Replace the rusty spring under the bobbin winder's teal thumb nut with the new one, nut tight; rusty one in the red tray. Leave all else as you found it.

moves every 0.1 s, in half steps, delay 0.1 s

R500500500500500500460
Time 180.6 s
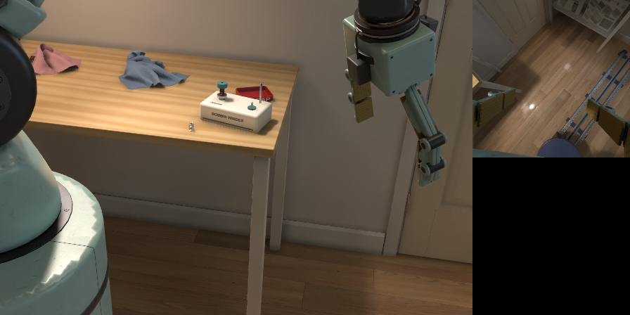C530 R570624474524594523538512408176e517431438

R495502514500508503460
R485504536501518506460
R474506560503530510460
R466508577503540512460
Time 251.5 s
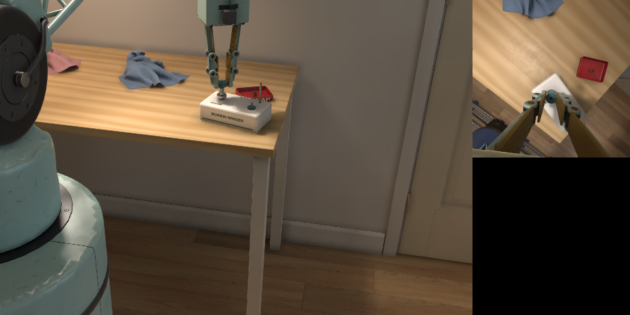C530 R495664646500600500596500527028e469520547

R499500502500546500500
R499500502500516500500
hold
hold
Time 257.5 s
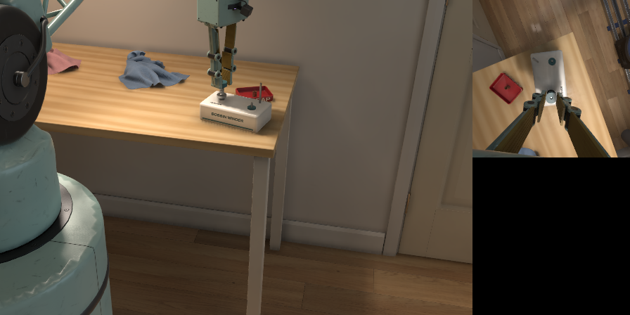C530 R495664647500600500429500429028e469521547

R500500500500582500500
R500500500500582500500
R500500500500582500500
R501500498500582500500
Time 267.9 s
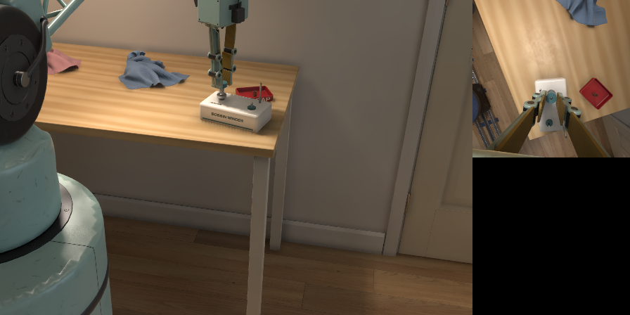C530 R495665646500600500568500573028e469521548

R500502500500582500500
R500502500500582500500
R500502500500582500500
R500502500500576500500
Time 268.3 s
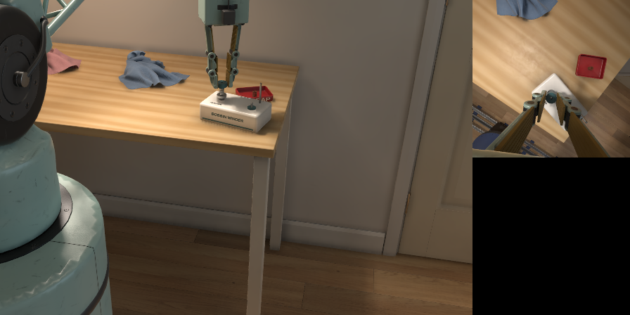C530 R495665646500600500598500520028e469521548

R500502500500548500500
hold
hold
hold
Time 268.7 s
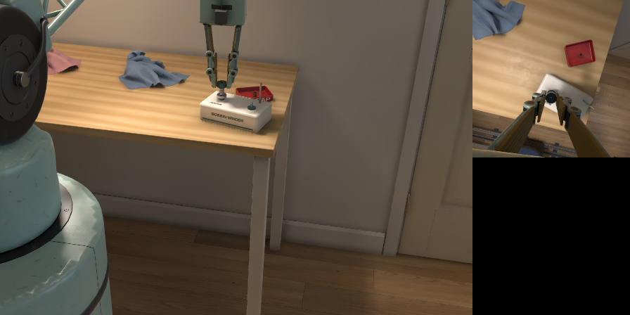C530 R495665646500600500600500491028e469521548

R500502500500496500512
R500502500500490500500
R500502500500472500500
R500502500500452500500
R500500500500434500500
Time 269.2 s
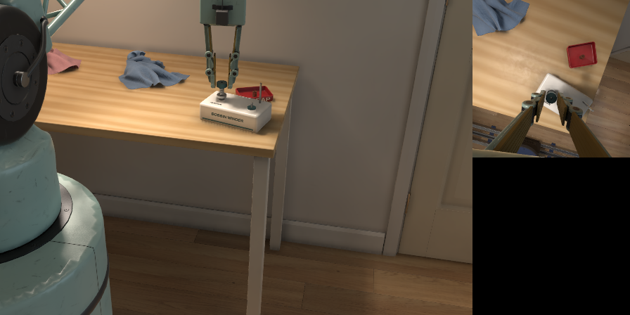C530 R495665646500600500600500501040e469521548

R500498500500424500500
R500500500500418500500
R500500500500418500500
R500500500500418500500
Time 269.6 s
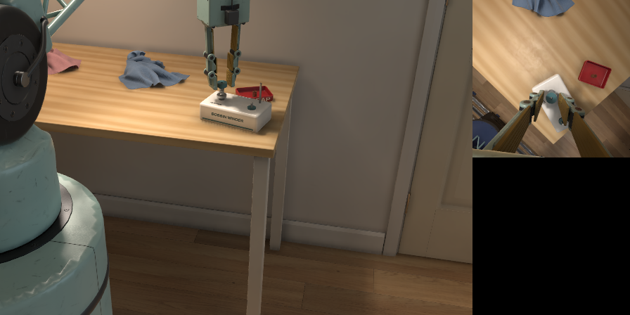C530 R495665646500600500585500552041e469521548

R499500502500418500500
R500498500500418500500
R500500500500418500500
R500500500500418500500
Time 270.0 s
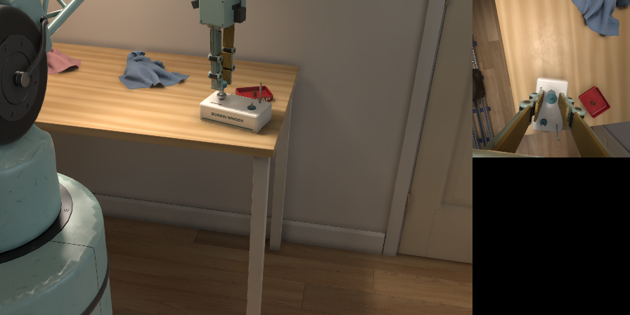C530 R495665646500600500539500592041e469521548

R500500500500418500500
R500500500500418500500
R500500500500418500500
R500500500500418500500
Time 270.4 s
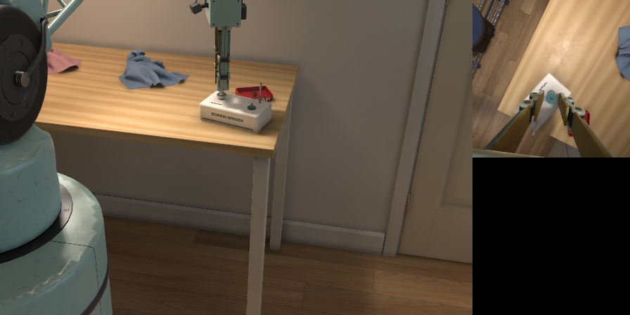C530 R495665646500600500478500598041e469521548

R500500500500418500500
R500500500500418500500
R500502500500418500500
R500500500500420500500
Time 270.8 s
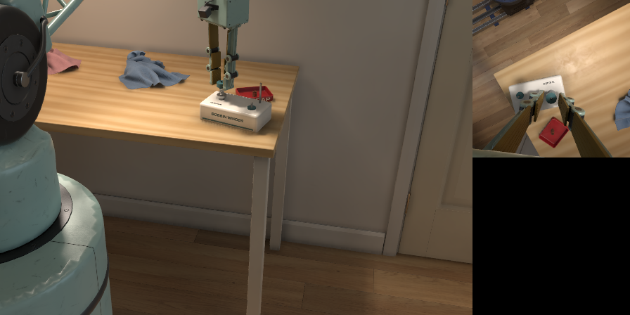C530 R495665647500600500425500566041e469521548

R500498500500420500500
R500500500500418500500
R500502500500418500500
R500500500500418500500
